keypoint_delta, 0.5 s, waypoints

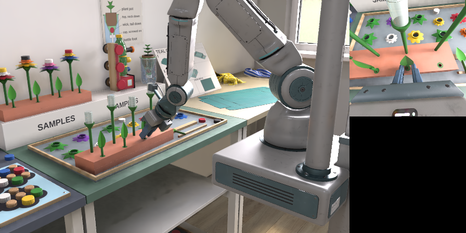R -105 421 1152, -52 75 41, 63 1 78, 20. Base. Camera 1267, 0 30 95, 100 1 0

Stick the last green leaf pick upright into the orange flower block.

R524458495517519481516520482
